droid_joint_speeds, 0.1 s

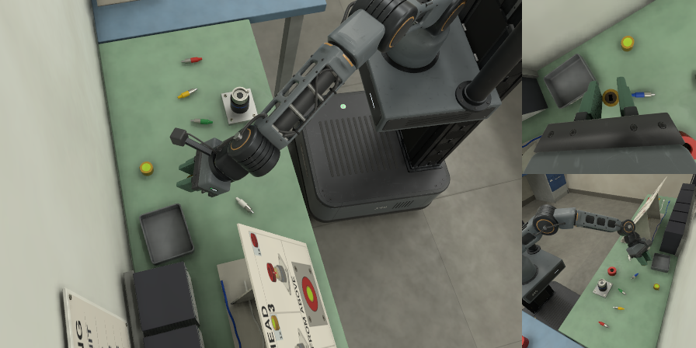R joints -37 52 59 -43 46 -105, 663 332 86, 67 -12 -74, -22 -97 -4, 27. Torso joints 430. Camera 628 717 1009, -11 -37 -92, -99 16 5

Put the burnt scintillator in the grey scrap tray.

[0.00, 0.60, -0.90, 0.33, -0.53, -1.10, 0.81, 0.000]
